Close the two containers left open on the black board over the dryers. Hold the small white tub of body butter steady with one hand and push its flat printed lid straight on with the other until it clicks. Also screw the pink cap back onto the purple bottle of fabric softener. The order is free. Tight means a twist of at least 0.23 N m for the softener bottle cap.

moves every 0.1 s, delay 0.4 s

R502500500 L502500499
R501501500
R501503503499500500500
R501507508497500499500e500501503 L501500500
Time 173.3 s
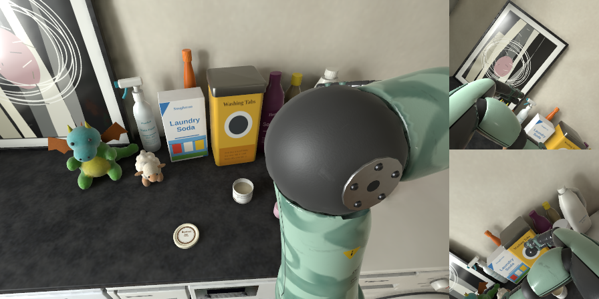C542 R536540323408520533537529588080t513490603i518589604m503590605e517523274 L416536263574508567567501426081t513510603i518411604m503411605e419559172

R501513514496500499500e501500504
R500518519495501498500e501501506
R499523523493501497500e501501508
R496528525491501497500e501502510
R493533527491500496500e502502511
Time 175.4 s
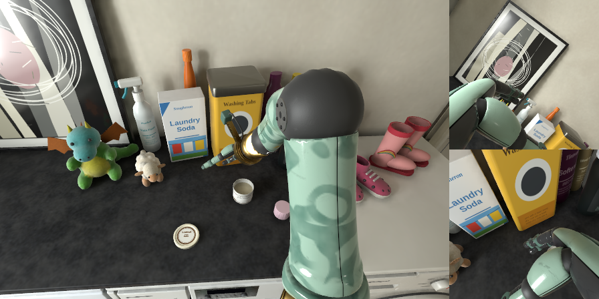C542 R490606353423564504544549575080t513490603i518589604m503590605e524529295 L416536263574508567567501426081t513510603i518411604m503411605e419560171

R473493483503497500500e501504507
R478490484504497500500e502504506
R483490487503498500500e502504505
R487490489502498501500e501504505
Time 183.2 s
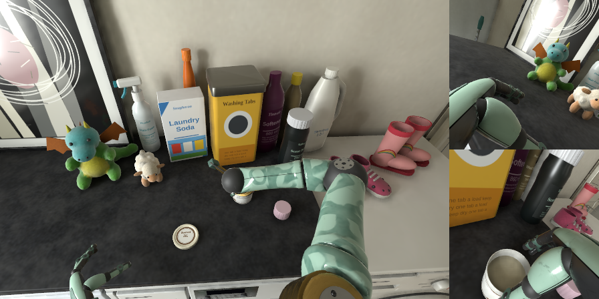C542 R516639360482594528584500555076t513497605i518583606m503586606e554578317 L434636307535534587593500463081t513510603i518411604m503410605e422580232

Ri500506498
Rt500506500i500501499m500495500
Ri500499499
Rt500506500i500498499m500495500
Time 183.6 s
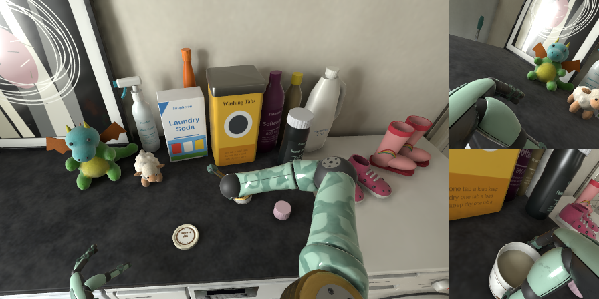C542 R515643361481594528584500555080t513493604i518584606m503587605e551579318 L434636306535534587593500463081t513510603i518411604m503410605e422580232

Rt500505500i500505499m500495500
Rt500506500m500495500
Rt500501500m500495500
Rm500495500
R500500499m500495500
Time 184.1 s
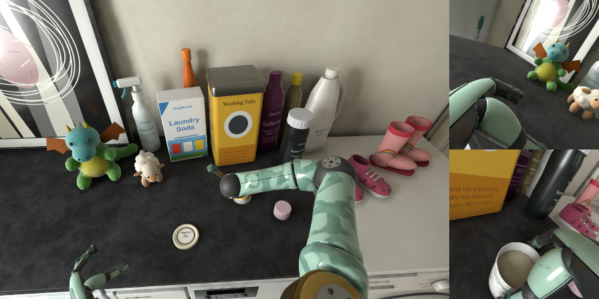C542 R516643361481594528584500555069t513500604i517583606m504580605e551579318 L434636306535534587593500463081t513510603i518411604m503410605e422580232

Rm500495500
Rt500502500m500499500
R500499498t500509501i500497501m500499500
Rt501519499i500491502m500496499
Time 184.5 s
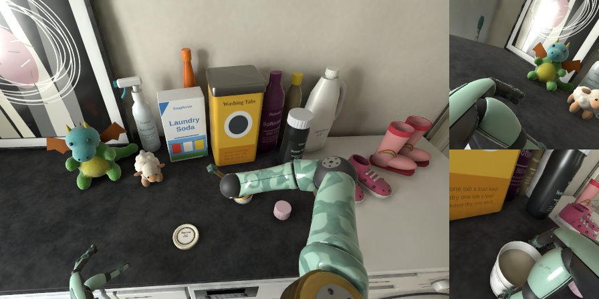C542 R515643361481594528584500555066t513501604i517586605m504574605e551579318 L434636306535534587593500463081t513510603i518411604m503410605e422580232

R500498498t501525498i500486503m500492499
R499495497m500490499
R497491496t501523497i500488501m500488498
R493487495
R489485493500499500500i500491501
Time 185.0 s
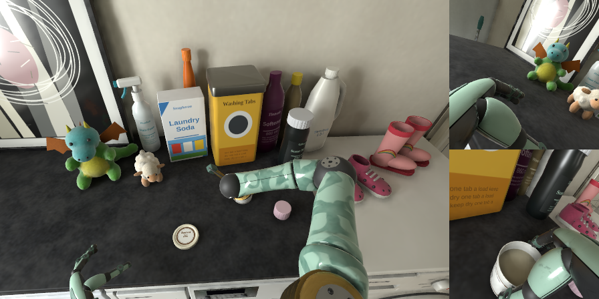C542 R515643361481594528584500555060t513506605i517582606m503574605e551579318 L434636306535534587593500463081t513510603i518411604m503410605e422580232

R480489488500496500500t501524497i500495501
R471494484500492500500e482499507
R465498481500490500500e476501508
R462499479500490500500
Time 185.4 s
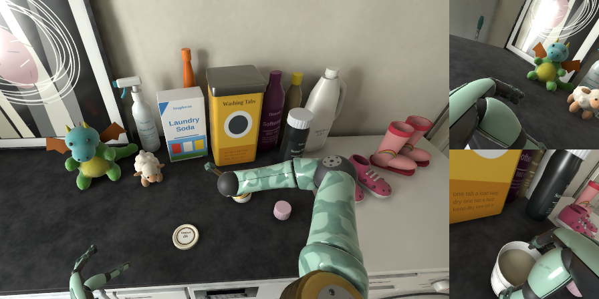C542 R514640360481594528584500555057t513505605i518576607m503573605e551578318 L434636306535534587593500463081t513510603i518411604m503410605e422580232

R460499479500490500500
R460499479500489500500
R460499478500489501500
R460499478500489501500
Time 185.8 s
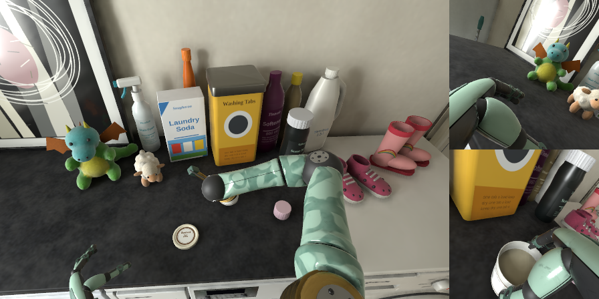C542 R500637353478594526576500564058t513506605i518579607m503574605e541577321 L434636306535534587593500463081t513510603i518411604m503410605e422581232

R461499479500489500500
R461499479500489500500
R460499479500489501500e467505494
R460499479499489501500
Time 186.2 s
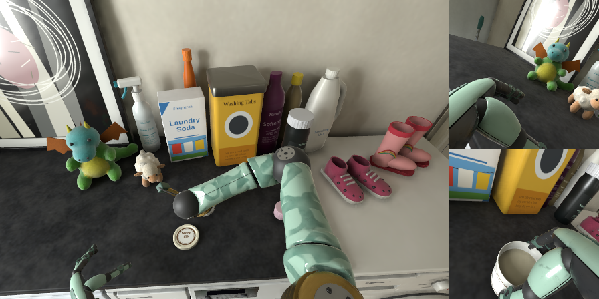C542 R484637345475594523567500575058t513506605i518579607m503574605e530576322 L435636306535534587593500463081t513510603i518411604m503410605e423581232

R461499479499489501500
R462499480500490501500
R467501482500491500500
R473504485500493500500
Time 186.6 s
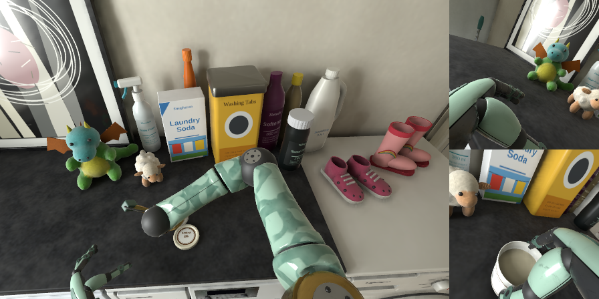C542 R464637335471594518552500586058t513506605i518579607m503574605e512577320 L435636306535534587593500463081t513510603i518411604m503410605e423580232

R480509488
R486512491
R493510495
R498507498t500518499i499494501m501491500
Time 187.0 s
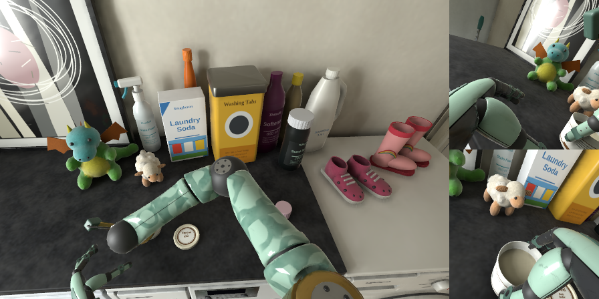C542 R448638327469594513539500592058t513506605i518579607m503574605e501578315 L435636307535534587593500463081t513510603i518411604m503410605e424580233

Rt500506500i500498500m500497500
Rt500499500i500501500m500501500
Rt500498500i500502500m500502500
R501500498t500497500i500503500m500503500
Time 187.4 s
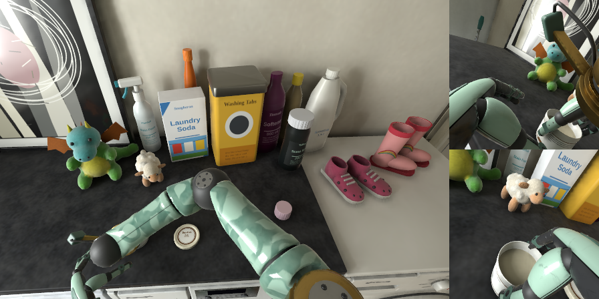C542 R442642325469594513537500593058t513506605i518579607m503574605e497581312 L435636307535534587593500463081t513510603i518411604m503410605e424580233

R501500498t500497500m500504500
Rt500486498i500504499m500514500
Rt500488498i500505498
Ri500505499
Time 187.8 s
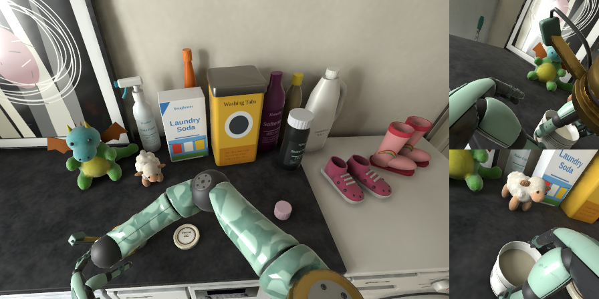C542 R442643325468594512537500593063t513503605i517582607m503575605e496581312 L435636307535534587593500463081t513510603i518411604m503410605e423580233

Ri500503499
Rt500499500
hold
hold
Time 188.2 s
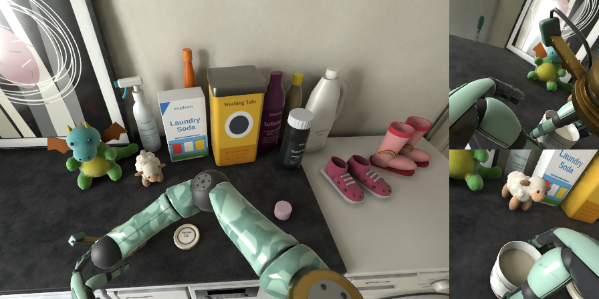C542 R442643325468594512537500593080t513492604i517586605m503587606e496581312 L435636307535534587593500463081t513510603i518411604m503410605e423580233

Ri500501500
hold
hold
hold
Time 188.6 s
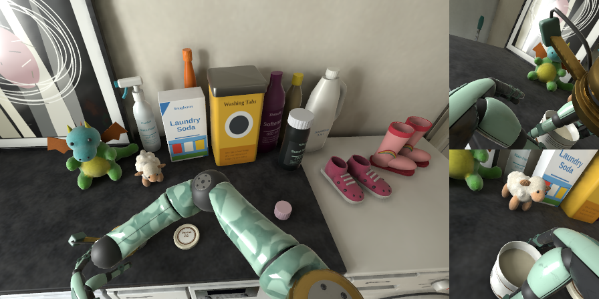C542 R442643325469594512537500593080t513489603i518588604m503590605e496581312 L435636307535534587593500463081t513510603i518411604m503410605e423580233

hold
R501498499
R501490499
R502481499501499500500
R506474498501495499500
R510471499501490497500e515485509
R515481500502486496500
R518492500503483495500
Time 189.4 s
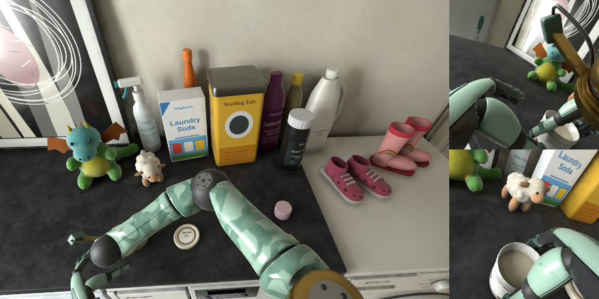C542 R442641325468594513537500593080t513489603i518588605m503590605e497580312 L435636307535534587593500463081t513510603i518411604m503410605e424580233

R518497500503482495500
R518499500503482495500
R518500500503482494500
R518500500503482494500
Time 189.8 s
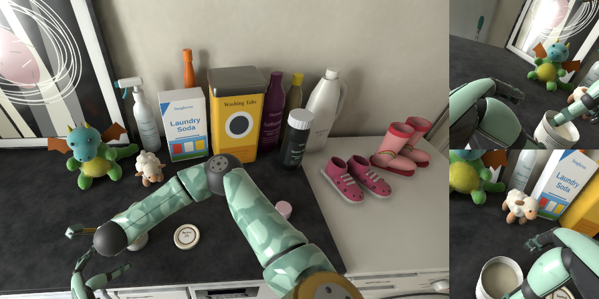C542 R447631325471595510521496598080t513489603i517588605m503590605e506573317 L435636307535534587593500463081t513510603i518411604m503410605e423581233

R518500499503482495500
R517499499503482495500
R517499500503482495500
R518500500503483494500
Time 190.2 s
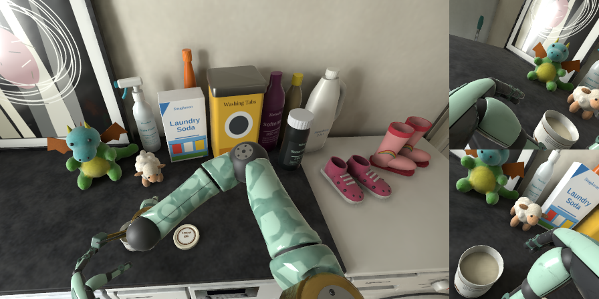C542 R455631325476597507492491599080t513489603i518588605m503590605e517571321 L435636307535534587593500463081t513510603i518411604m503410605e423581232

R518500499503483494500e529503501
R518499499503482495500
R517500501503482495500
R515501502503482494500
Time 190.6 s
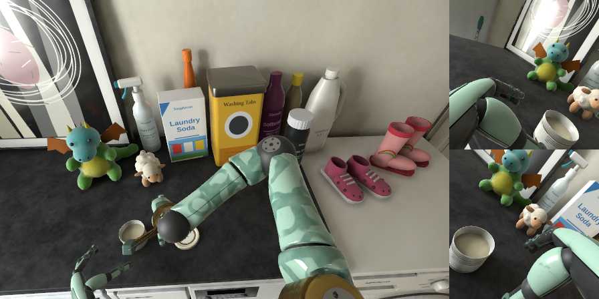C542 R462630326481598505467488594080t513489603i518588605m503590605e526570322 L435636307535534587593500463081t513510603i518411604m503410605e423581233

R515507500501483493500
R515513498499485493500
R510518498497491493500
R503519498496498494500
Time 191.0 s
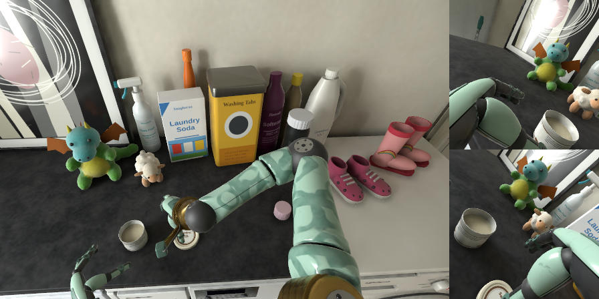C542 R470631326488599506439488578080t513489603i517588605m503590605e542571321 L435636307535534587593500463081t513510603i518411604m503410605e423581232

R500512498497500496500
hold
R500500499
hold
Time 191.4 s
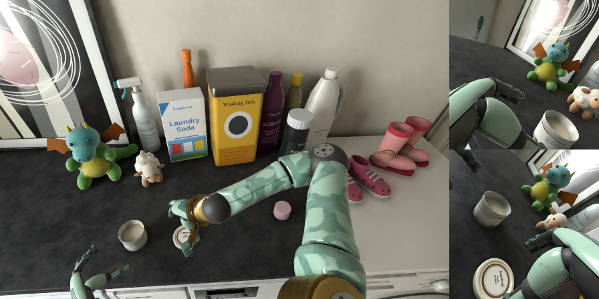C542 R475637327498600502425497566080t513489603i518588605m503590605e544572320 L434636307535534587593500463081t513510603i518411604m503410605e422581232

L501499498
L501500499
L503504507
R500501498 L506509515
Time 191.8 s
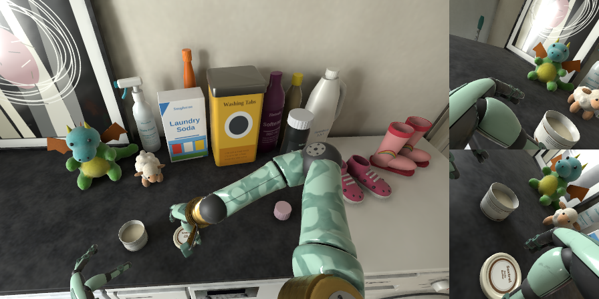C542 R476639326500600500425500566080t513489603i517588605m503590605e544572320 L435636307535534587593500463081t513510603i518411604m503410605e423581232

R499509499 L507511517
R499516500 L508510517
R499516500 L508510517
R500514499 L508510517
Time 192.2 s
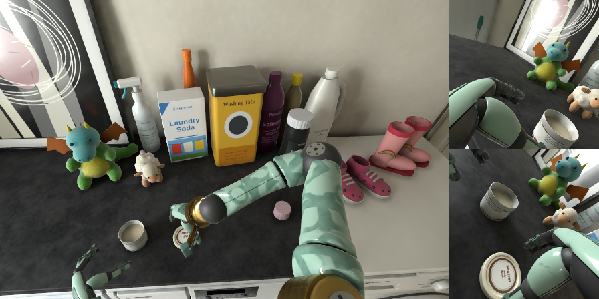C542 R475639327500600500425500566080t513489603i518588605m503590605e544572320 L435637309535534587593500463081t513510603i518411604m503410605e425583235

R500512498 L507510517
R500509498 L507509516
R500505498 L504505508
L501501501
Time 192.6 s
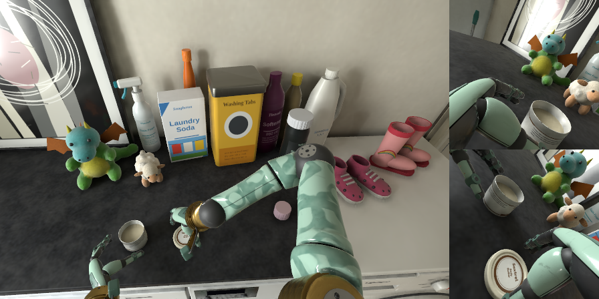C542 R475645327500600500425500567080t513489603i517588605m503590605e541574321 L438642317535534587593500462081t513510603i518411604m503410605e429588238

hold
Rt500509502i500495501m500495501 Lt500496501i500504501m500504500
Rt500509501m500494500 Lm500505500
Rt500508501i500496500 Lt500496501i500506501m500505500
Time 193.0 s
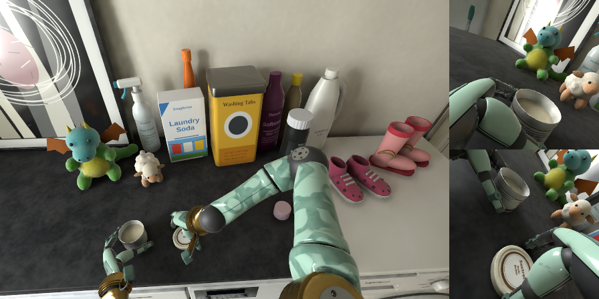C542 R474648327499600500425499566080t513489603i517588605m503590605e539576322 L441646324535534587593500463081t513510603i518411604m503410605e435594242

Rt500505500i500500499m500494500 Lt500494500i500505500m500505500
Rt500506500m500493501 L501499498t500494500i500505500m500505500
Rt500501500i501506498m500493501 Li500504500m500505500
Lt500495500i500504500m500505500
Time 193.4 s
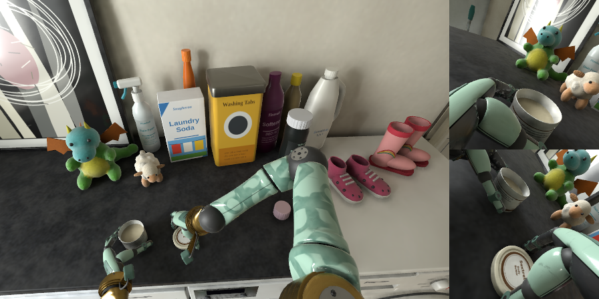C542 R474648327499600501425499566076t513496604i517582606m503588605e539576322 L441646324535534587593500463080t513507604i518415605m503414605e436594242

Rm500494500 Lt500495500i500504500m500505500
Ri500504499 Lt500494500i500504500m500505500
Rm500494501 Lt500495500i500504500m500505500
Rm500494501 Lt500499500i500499500m500501500
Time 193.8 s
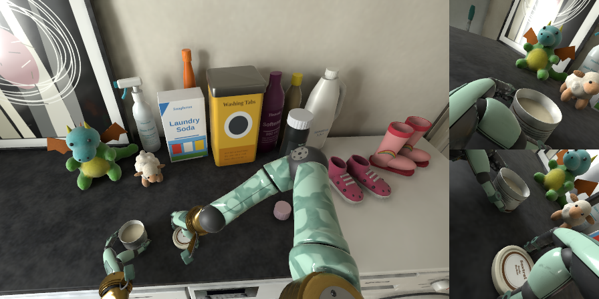C542 R474648327499600501425499566073t513498604i518583606m503584605e539576322 L441646324535534587593500463067t513501604i518421606m504420605e436594242

Lt500492500i500504500m500502500
Lt500483499i500510500m500505499
Lt501478498i500514499m500507499
Lm500508499
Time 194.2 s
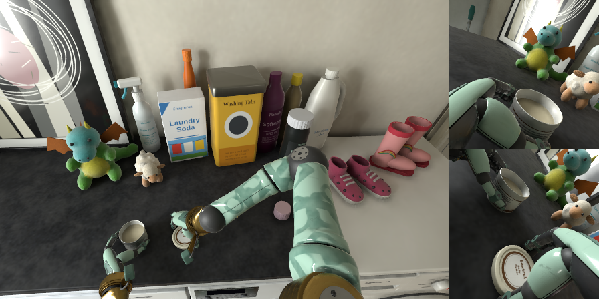C542 R474648327499600501425499566074t513498604i518587605m503582605e539576322 L441646324535534587593500463059t513497604i518425605m504424605e436594242

Lt501478497i500515499m500509499
Rt500502500m500499500
Rt500510501i500495501m500496500
Rt501518501i500490503m500493501
Rt501524500i500486503m500490501
R501499499t501522499m501491500
R500485499m501490500
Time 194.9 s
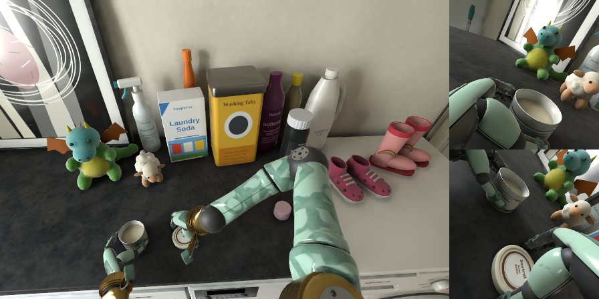C542 R475648327499600501425499566072t513499604i518585605m503581605e539576322 L441646324535534587593500463056t513494604i518426605m503425605e436593242

R496467499e507487498
R484461497e492483499
R473465495e477481501
R480479495
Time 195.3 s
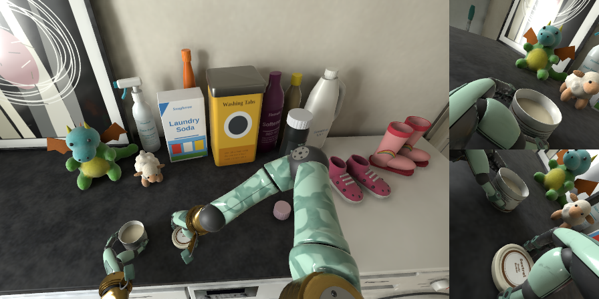C542 R475646327500600500425500566065t513503605i518582606m503580605e540574321 L441646324535534587593500463056t513494604i518426605m503425605e436594242

R493493497
hold
L502499498500500500500
R501500498
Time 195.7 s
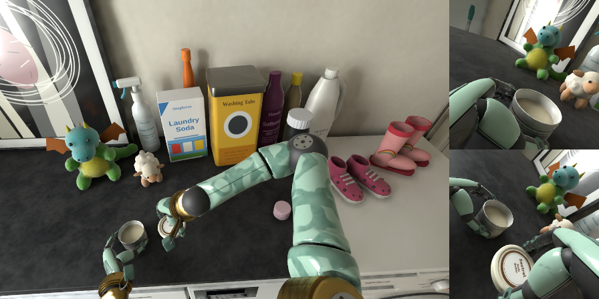C542 R467632326500600500425500566065t513503605i518582607m503580605e537568321 L441646324535534587593500463056t513494604i518426605m503425605e435593241

Lt502478498i499514499
hold
L500498498
hold
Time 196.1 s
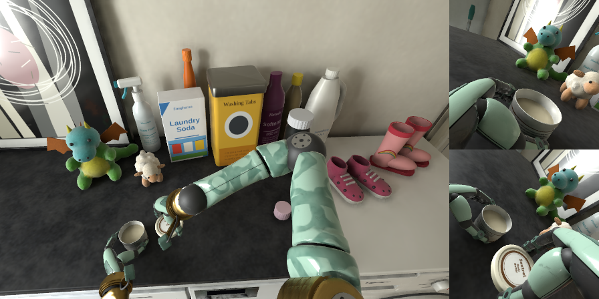C542 R467632326500600500425500566065t513503605i518582607m503580605e536567321 L441646324535534587593500463056t513494604i518426605m503425605e436593241

hold
hold
R482499497500493500500
R464498495500485500500
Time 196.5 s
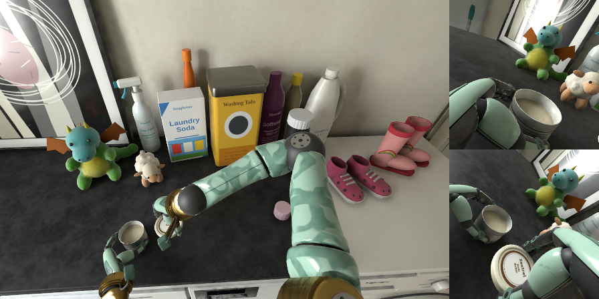C542 R466632326500600500425500566065t513503605i518582607m503580605e536567321 L441645324535534587593500463056t513494604i517426605m503425605e436593241

R456498494500482500500
R457499494500483500500
R465502495501486501500
R475504496501489502500
R487503496500494501500
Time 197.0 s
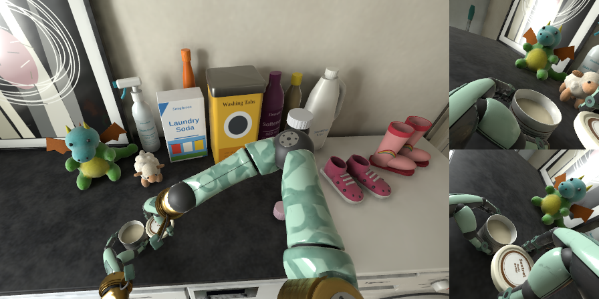C542 R456631325501600500416501555065t513503605i518582607m503580605e524565320 L441645324535534587593500463056t513494604i517426605m503425605e435593241

R497501497500498501500
R501500498 L501499497
hold
hold
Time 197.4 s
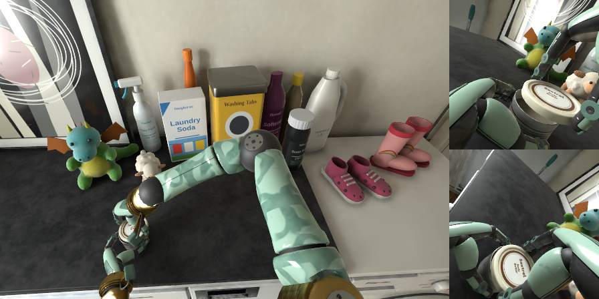C542 R444632324501600500408501539065t513503605i518582607m503580605e516565319 L442646324535534587593500463056t513494604i517426605m503425605e437593241

R501504498497500502500
R502507499495500504500
R502507499496500503500
R502506498498500502500
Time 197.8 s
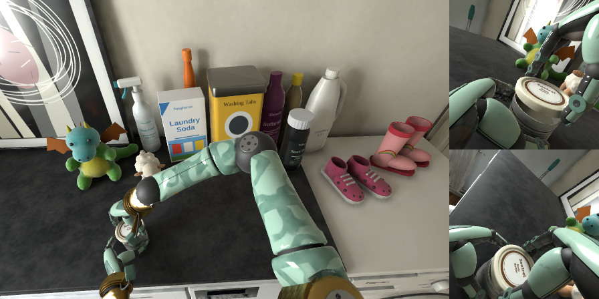C542 R442633324500600500407500537065t513503605i518582607m503580605e515565319 L442645323535534587593500463056t513494604i517426605m503425605e436593241

R501505497
R501505497
R501505497
R501505497
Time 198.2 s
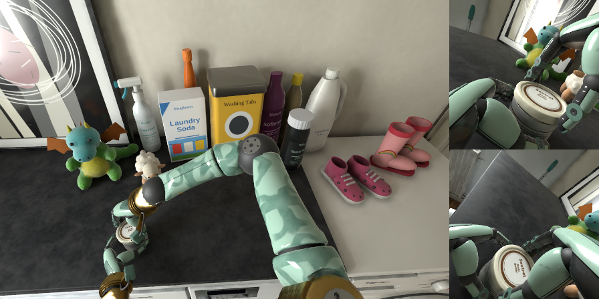C542 R442635324496600494407498537065t513503605i518582607m503580605e517568320 L442646323535534587593500463056t513494604i517426605m503425605e436593241

R501506498i498489501
R501507498
hold
R501506498
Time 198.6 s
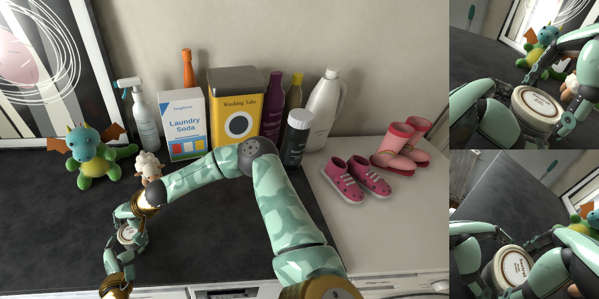C542 R442637324495600494407497537065t513502605i518582607m503579605e516569320 L441646323535534587593500463056t512494604i517426605m503425605e436593241

hold
hold
R501502498
R501500498
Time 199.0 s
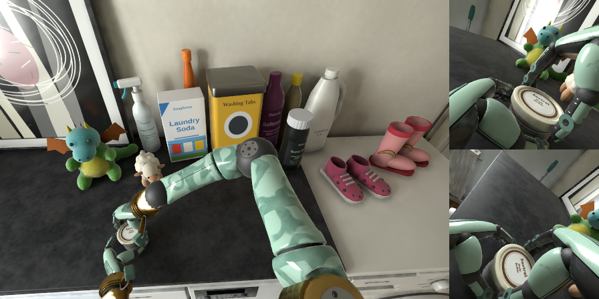C542 R442638324494600494407497537065t513502605i517581606m503579605e515570320 L441646324535534587593500463056t512494604i517426605m503425605e436593242

R501499498
R501497498
hold
hold
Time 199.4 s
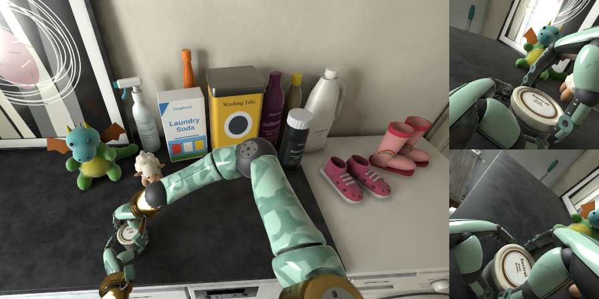C542 R442638325495600494407497537065t513502605i517581606m503579605e515570320 L441646324535534587593500463056t512494604i517426605m503425605e436593242

hold
hold
Lt502483499i500510500m500507500
Lt501494500i500504500m500502500
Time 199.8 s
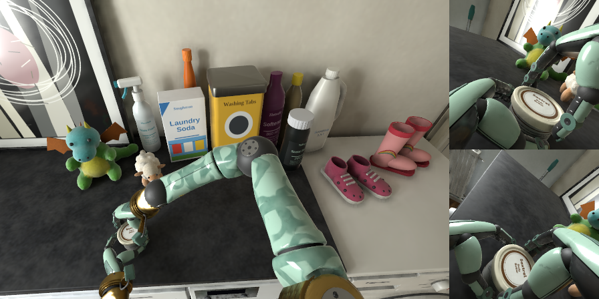C542 R442637324495600494407498537065t513502605i517581606m503579605e516569320 L441645323535534587593500463056t513494604i517426605m503425605e436593241

Lt500501500i500499500m500499500
Lt500502500i500498500m500498500
Lt500503500i500497500m500497500
Lt500504500i500496500m500496500
Lt500511500i500489500m500489500
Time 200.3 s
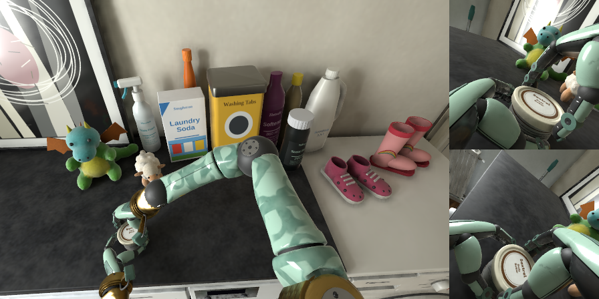C542 R442637324495600494407498537065t513502605i517581606m503579605e516569320 L441645323535534587593500463058t513495604i518426605m503425605e436593241

Lt500512499m500489500
Li500494499
Li500497499
hold
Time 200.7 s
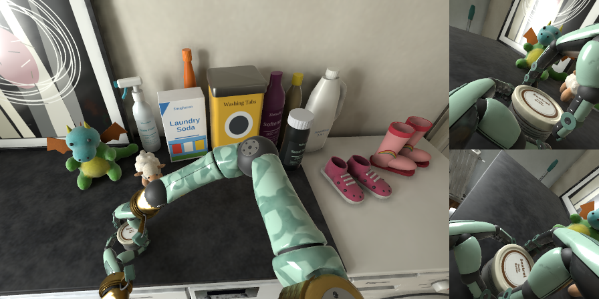C542 R442637324495600494407498537065t513502605i517581606m503579605e516569320 L442645323535534587593500463071t513502605i518418605m503418605e436593241

Rt499521499i500491502m501492499
R501498497e498503500 L499498496
R501491497e501500500 L495494485
R502483498 L490489473
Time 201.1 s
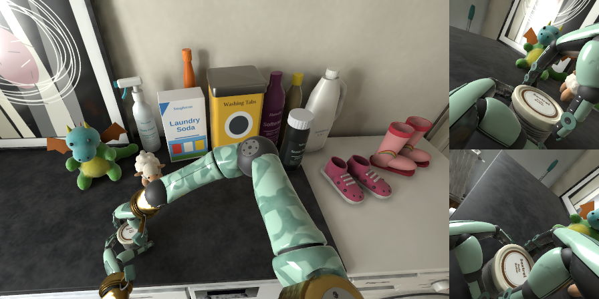C542 R442637324495600494407498537065t513502605i517581606m503579605e516569320 L442645323535534587593500463081t513510603i518413605m503411605e436593241

R504473498 L488485467
R508468500500502500500 L488482465
R522476506500506500500t502520499 L487476465
R537489513500509500500 L488473467
